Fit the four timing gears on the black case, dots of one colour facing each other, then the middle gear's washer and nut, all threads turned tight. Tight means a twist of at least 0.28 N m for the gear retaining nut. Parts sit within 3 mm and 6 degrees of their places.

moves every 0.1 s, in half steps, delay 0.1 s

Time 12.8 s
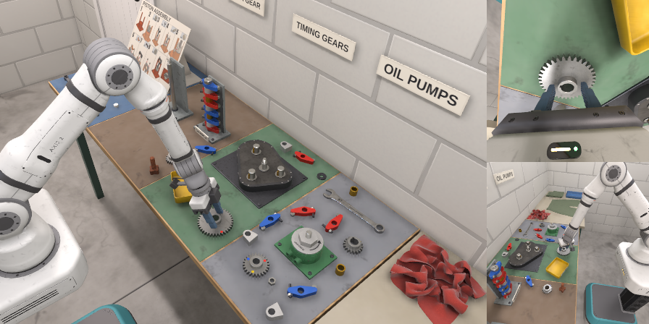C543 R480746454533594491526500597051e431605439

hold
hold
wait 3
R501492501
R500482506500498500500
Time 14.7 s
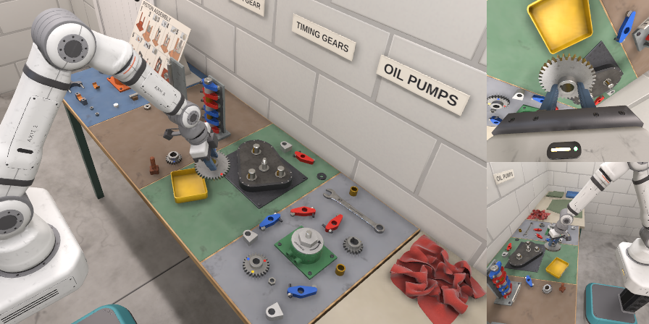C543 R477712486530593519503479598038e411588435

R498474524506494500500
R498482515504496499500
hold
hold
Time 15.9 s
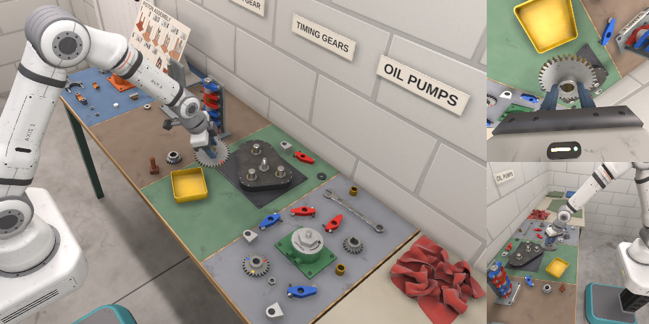C543 R476707492530592524498475597038e409587435

R499494499 B518500498
R501496501501500501500 B527500496
B534500494
B540500492
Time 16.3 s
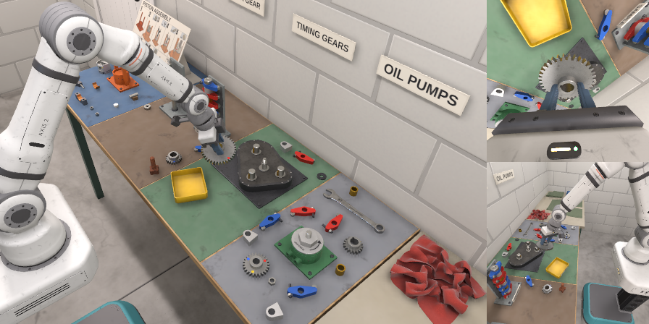C543 R483707497529592525498475597038e415587440

B543499490
B543499490
B540498492
B536498495
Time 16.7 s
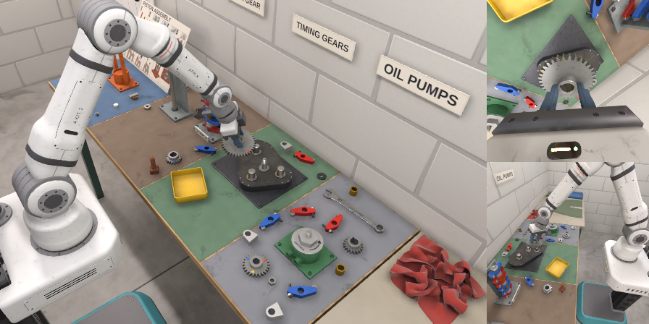C543 R499707506530592524500475597038e429587449

B530497498
B522497501
B511496504
hold
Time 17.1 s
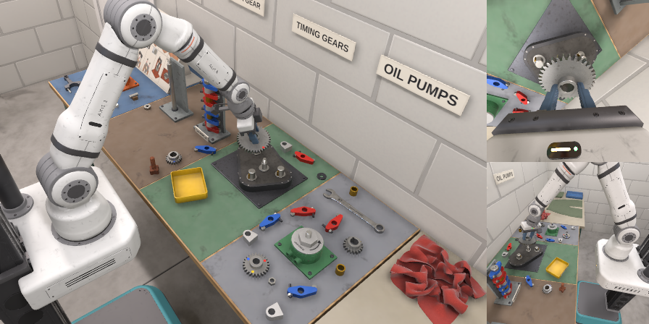C543 R510708511530593523502475597038e440587456

hold
hold
hold
R498496504500502500500 B500500500
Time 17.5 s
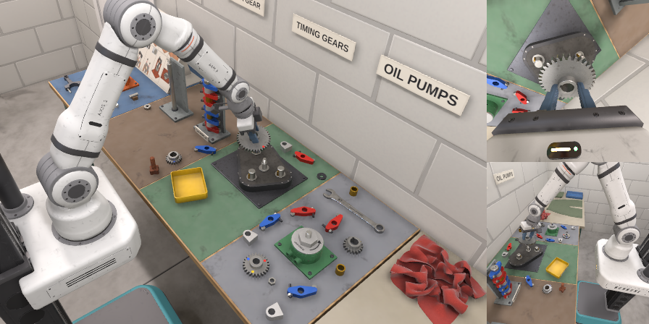C543 R510707511530592524502475597038e441587457

R498498510499506501500
R501504521496510504500
R503508533494516505500
R503514544490522507500
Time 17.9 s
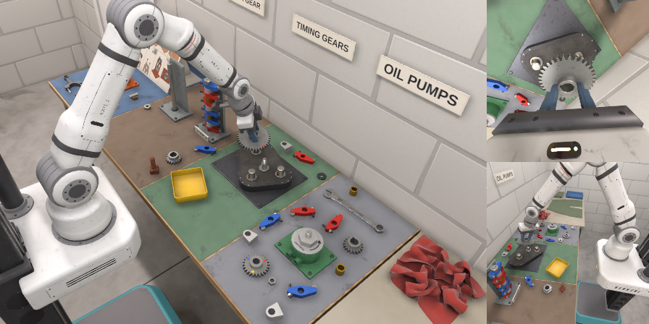C543 R510709514529594519508478597038e442589459

R501520551487526507500
R505524553483528502500
R507528546482528498500
R510530534483524497500
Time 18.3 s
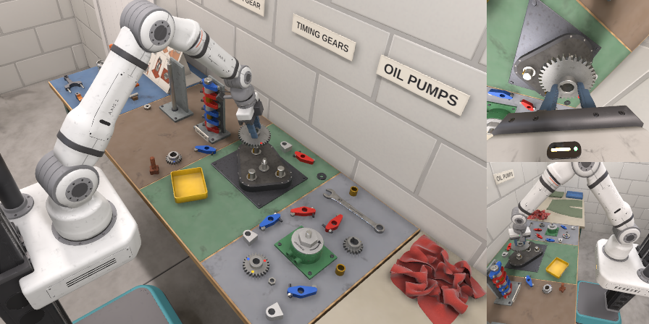C543 R511715525528596503527489596038e445597470

R509534522486520497500
R508534512487516495500
R505530506490512495500
R501520504
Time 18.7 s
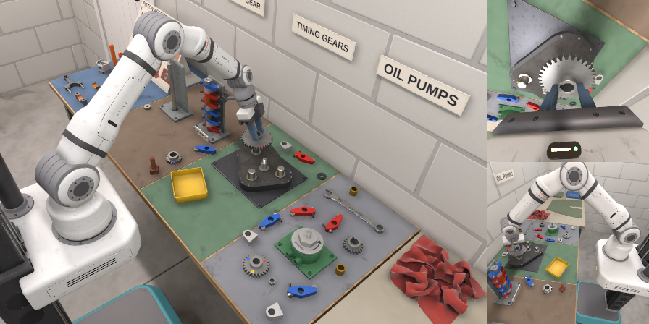C543 R513723529531594488540499592038e448608481

R501510501499502499500
R499502499
hold
hold
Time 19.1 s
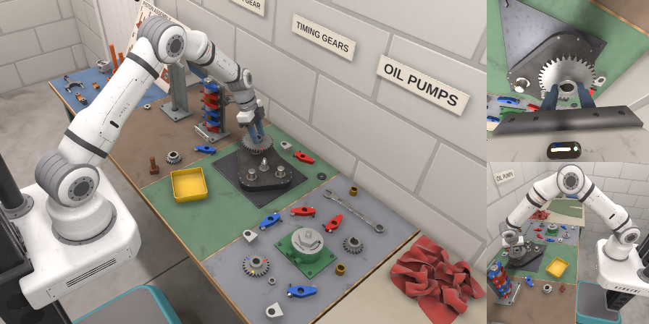C543 R513726530531594486542500591038e449611483

R499492499
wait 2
R497496500
R496500501
R494504500
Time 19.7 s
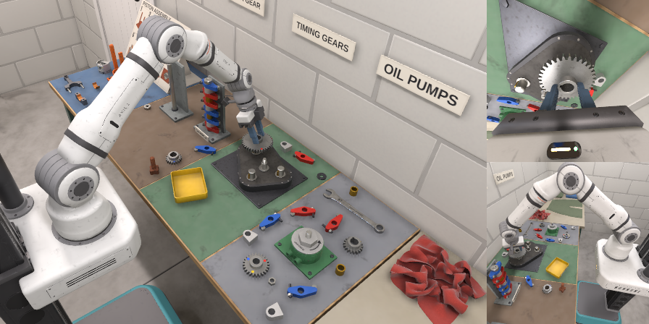C543 R513726530531594486542500591038e449611483

R497506500
R499504499
R499504499500502500500
R497504500
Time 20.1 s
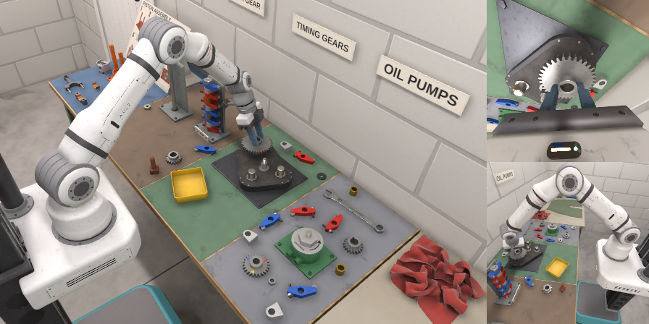C543 R513729530531594486542500591038e450613484

R497504500
R499504499
R499504499
R499504499
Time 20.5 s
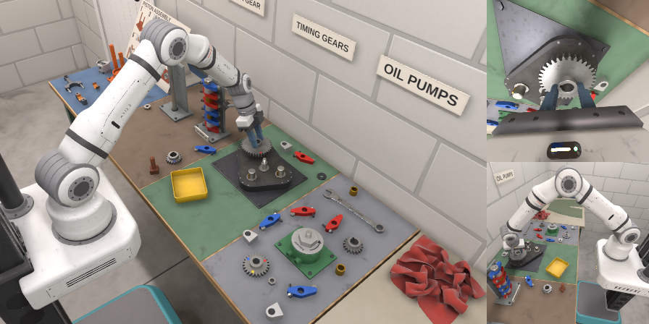C543 R513731530531594486542500591038e450614485

R499504501
R499506501
R497506500
R499504499
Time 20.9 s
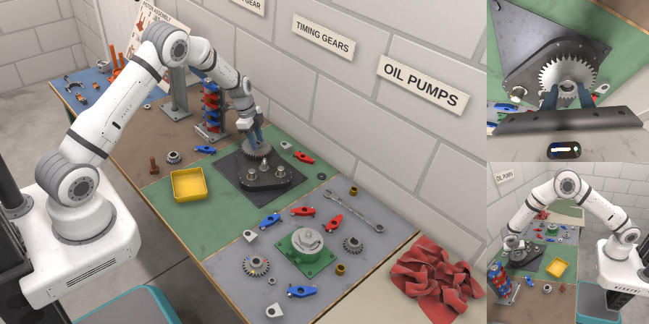C543 R513734530531594486543500591038e451615485

R499504499
R499504499
R499504499
R500502500
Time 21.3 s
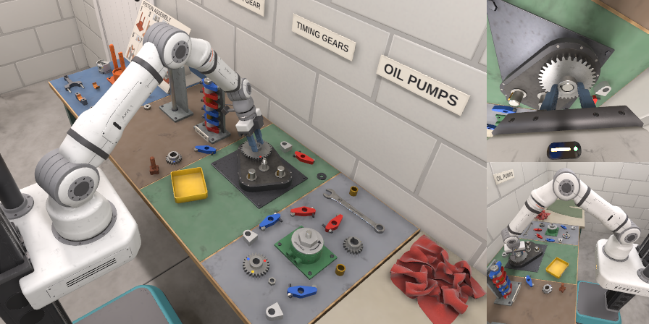C543 R513736530531594486542500591038e451617486

hold
hold
R500500500500500500512
hold
hold
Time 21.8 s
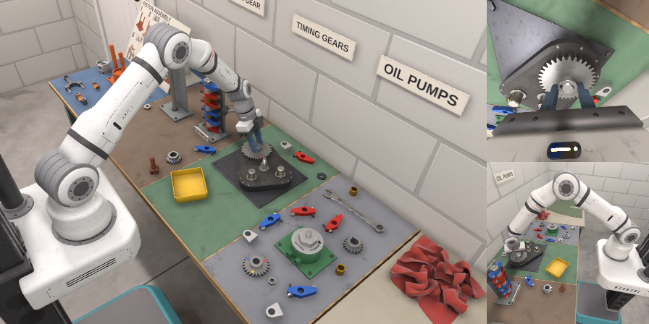C543 R513736530531594486543500591038e452617486

R499500499
hold
hold
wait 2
R499492499
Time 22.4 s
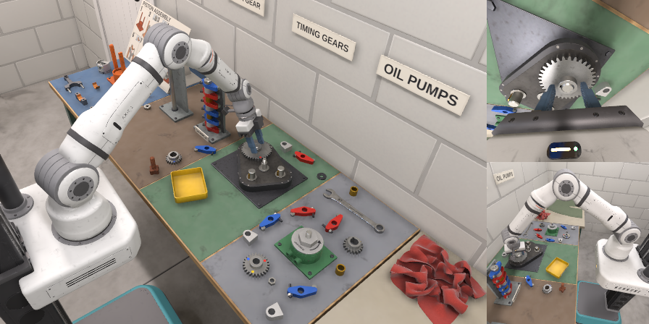C543 R513736530531594486543500591050e452617486

R500482497
R503466494
R507456490501500499500
R522452474507498496500
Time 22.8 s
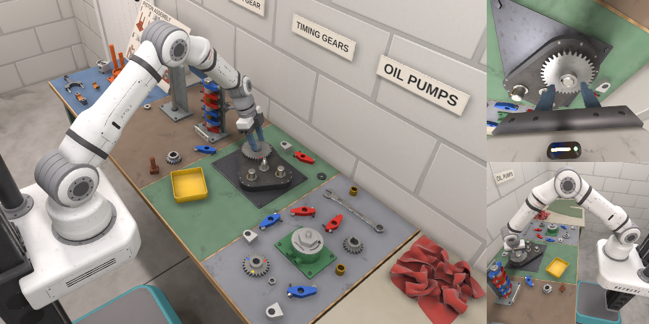C543 R513731529531594486543500591050e451615485

R536458453512498495500
R552466433514498492500
R561478422516496488500
R565488417516496488500
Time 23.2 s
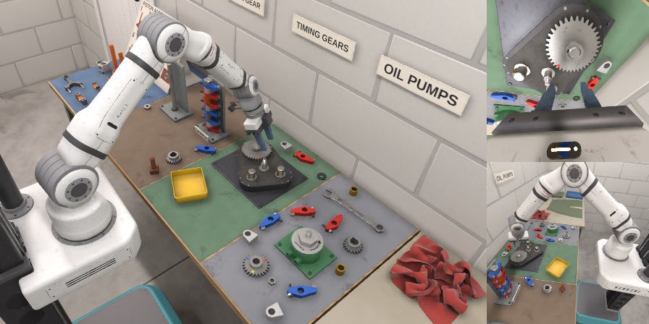C543 R522723518536593495541490591050e452607476

R564496416513498491500
R564502413512498492500
R563504415510498493500
R564502413
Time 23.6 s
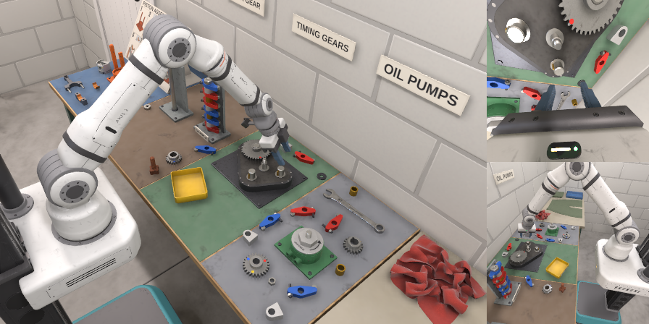C543 R536723500542591505538478590050e457603464

R563504412503500497500
R563506412500502497500
R564508410497502497500
R564508410493502498500
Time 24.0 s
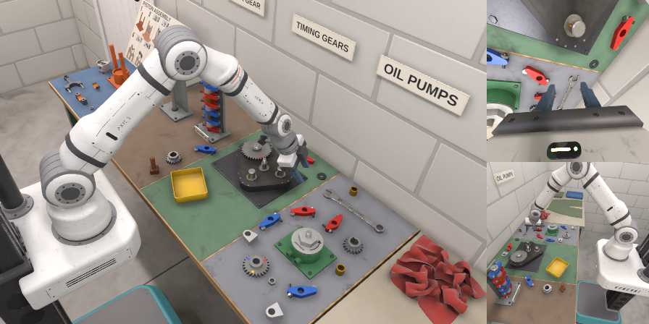C543 R550724482544590506538475589050e465604453

R563508409490504498500
R561508407489504500500
R561508407486504502500
R561510407483506502500
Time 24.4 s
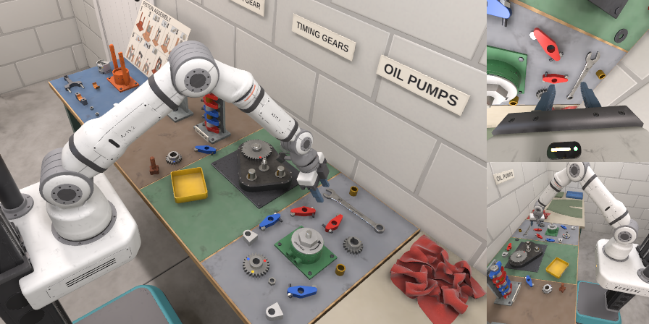C543 R564726463544590499539482590050e472609444

R560512409483506502500
R556516413484504504500
R552520418487504504500
R545524431489504502500
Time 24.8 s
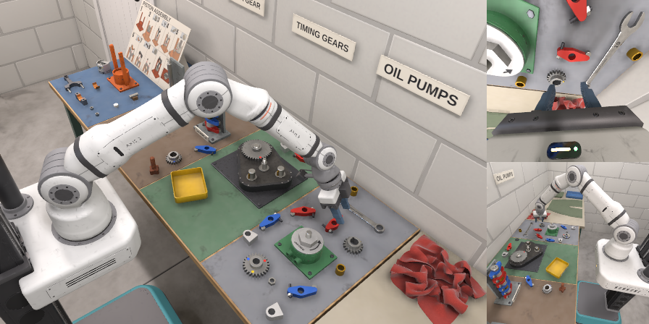C543 R575729446542590488542492590050e480618438

R536526445490502504500
R524528461493502501500
R515530475496502501500
R508524488
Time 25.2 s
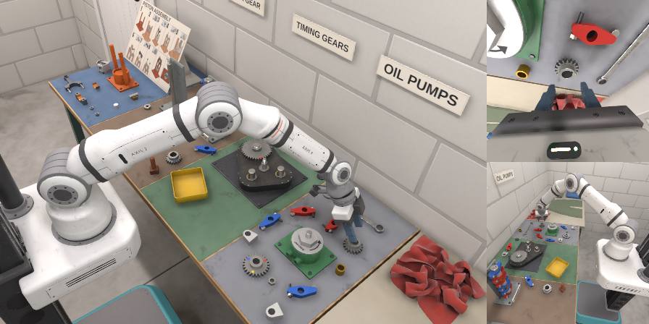C543 R583735433539590481545499589050e485627433

R503516494
R500506500
hold
hold
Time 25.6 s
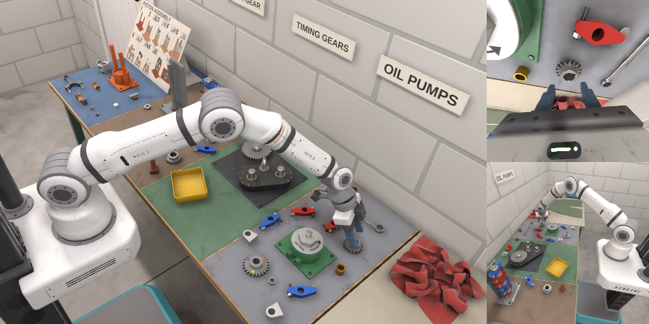C543 R584738432539590480545500589050e487631433

R500500500
R500502500
R501506501
R503510503
R503518503
R503524503
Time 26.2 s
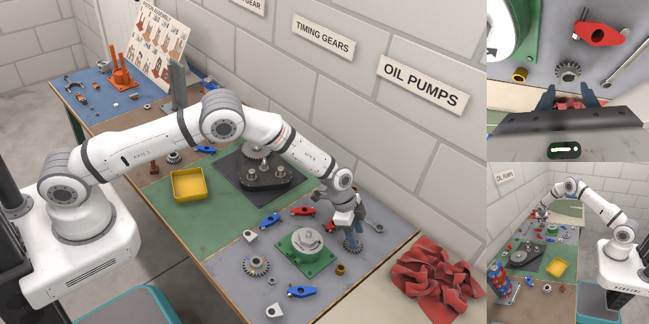C543 R584739433539590480545500589050e487632433

R503524503
R501522501
R500514500
R499508499
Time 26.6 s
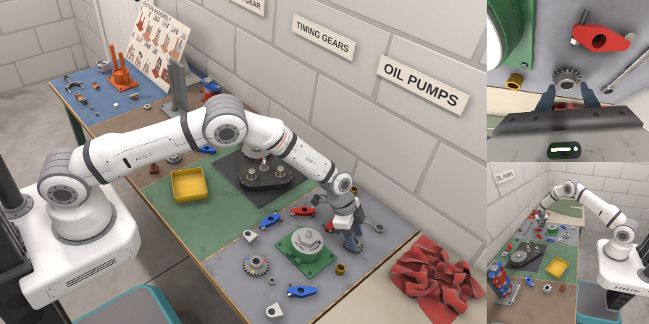C543 R585745433539590480545500589050e489636434

hold
hold
R500500500500500500478
hold
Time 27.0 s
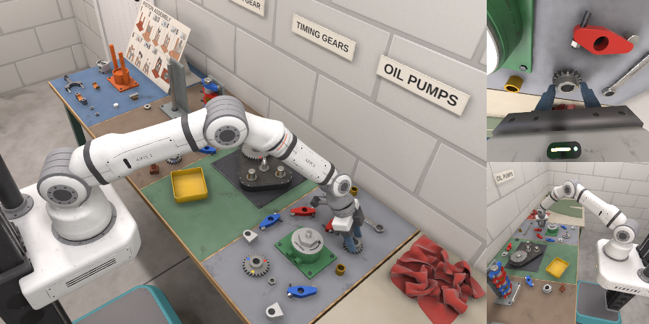C543 R585746433539590480545500589050e489636434

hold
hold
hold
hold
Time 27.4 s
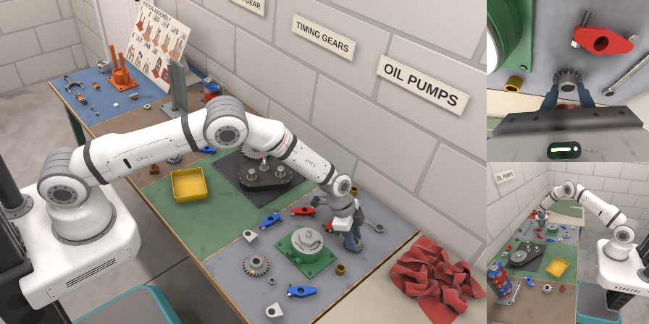C543 R585746433539590480545500589037e489636434

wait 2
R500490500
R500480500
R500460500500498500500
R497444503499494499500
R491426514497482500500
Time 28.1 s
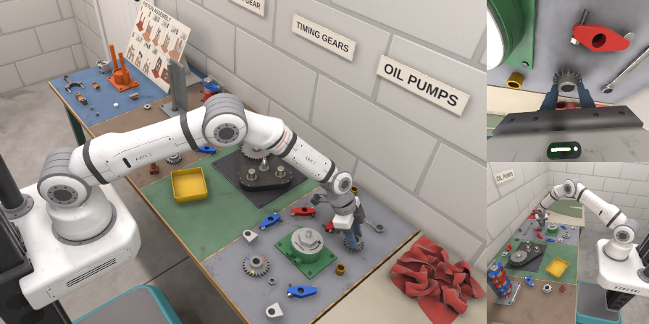C543 R585742433539590481544500590037e488634433

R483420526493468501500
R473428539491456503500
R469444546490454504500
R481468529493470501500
